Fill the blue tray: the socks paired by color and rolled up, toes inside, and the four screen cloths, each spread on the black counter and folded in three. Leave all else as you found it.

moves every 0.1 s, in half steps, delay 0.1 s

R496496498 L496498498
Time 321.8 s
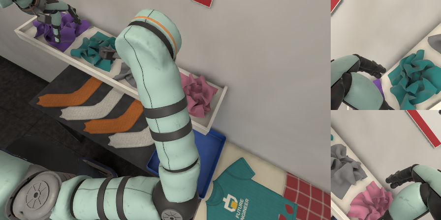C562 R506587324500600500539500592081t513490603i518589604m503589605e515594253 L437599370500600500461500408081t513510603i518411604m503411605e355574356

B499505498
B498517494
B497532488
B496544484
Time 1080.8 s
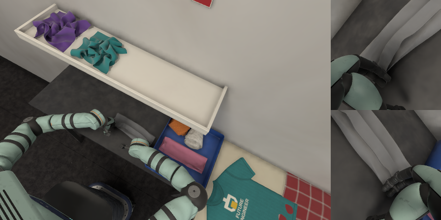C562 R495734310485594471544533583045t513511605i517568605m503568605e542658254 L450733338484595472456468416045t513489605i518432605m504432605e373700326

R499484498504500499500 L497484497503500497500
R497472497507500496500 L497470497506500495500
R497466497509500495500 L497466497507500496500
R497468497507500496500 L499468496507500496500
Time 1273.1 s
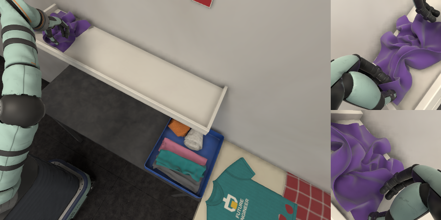C562 R413631394500600500537500593032t513517605i518562606m504562605e424603301 L376626409500600500436500423000t513463602i519453604m503454603e297615372

L499498498
L500498497
R500496494
L500496497
hold
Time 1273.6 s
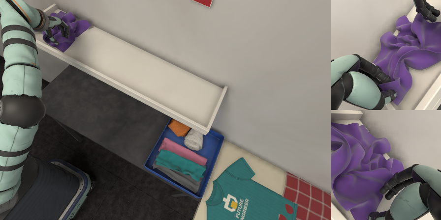C562 R413631394500600500537500593032t513517605i518562606m504562605e424603301 L376626409500600500436500423000t513463602i519453604m503454603e297615372

R500498497
Ri500499500
R500512497
R502528499
R503528497
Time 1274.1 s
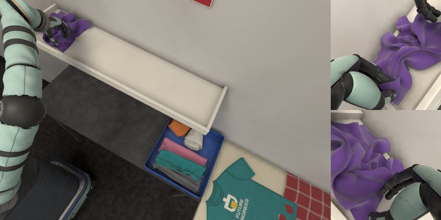C562 R414632394500600500537500593032t513517605i518562605m504562605e424603301 L376626409500600500436500423000t513463602i519453604m503454603e297615372

R500518497
R500512497
R499510496 L499496496
R499506496
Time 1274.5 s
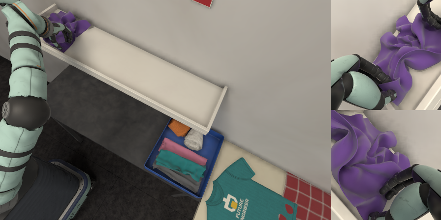C562 R414637394500600500537500593032t513517605i518561605m504562605e426604301 L377626409500600500436500423000t513463602i519453604m503454603e297615372

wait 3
Rt500502500i500499500
Rt500506499i500495499m500498500
Rt501511497i500492498m500497499
Rt501512497i500492498m500496499
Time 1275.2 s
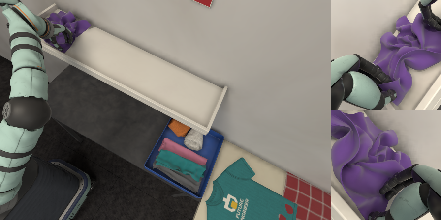C562 R414638394500600500537500593028t513520604i518559605m504561605e427604301 L376626409500600500436500423000t513463602i519453604m503454603e297615372

Rt501513497i500492498m500495499
R499498496t501509498i500494499
Rt501508498i500494499m500496500
Rt500505499m500497500
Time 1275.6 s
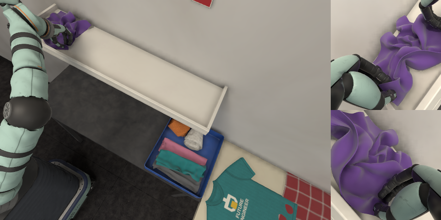C562 R414638394500600500537500593009t514532601i518551603m504556604e427604301 L377626409500600500436500423000t513463602i519453604m503454603e297615372

R499496496t500504499i500496499m500497500
hold
R499498496t500501500i500497500m500498500
R499498496t500504499i500496499m500498500
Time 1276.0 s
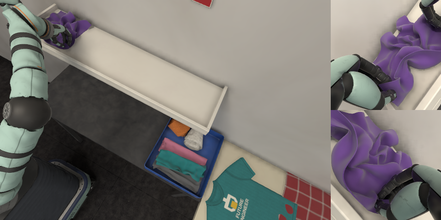C562 R414638393500600500537500593003t514535601i518549603m504553604e427604300 L377626409500600500436500423000t513463602i519453604m503454603e297615372

Rm500498500
R499498496t500506499i499495499m500497500
Rt500507497i499493498m500497499
R499498496t500507498
Rt501509497i500492497m500497499
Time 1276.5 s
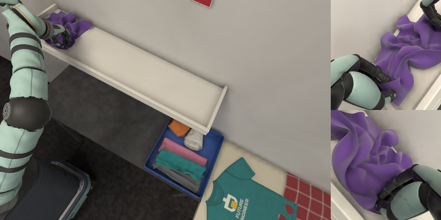C562 R414638393500600500537500593001t513535602i517548604m504550604e427604300 L376626409500600500436500423000t513463602i519453604m503454603e297615372

R499498496
hold
R499498496i499491497m500497499
Rt501510496
R499500496
R499500496i500490497m500497499
hold
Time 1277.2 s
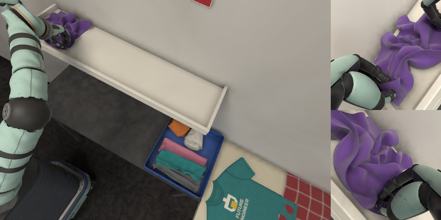C562 R413638393500600500537500593000t513536602i517548604m503549604e427604300 L376626409500600500436500423000t513463602i519453604m503454603e297615372

hold
Rt501511496m500497499
R499494496
R500482494i499490496
R502470493500498500500m501496499
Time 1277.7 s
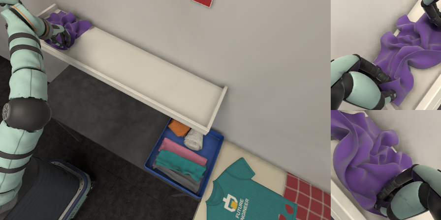C562 R414637392500600500537500593000t514535603i518548605m503548604e427604300 L377626409500600500436500423000t513463602i519453604m503454603e297615372

R502464493500496500500t501512495
R504464492i500489496
R504464492500498500500
R502470493500496500500
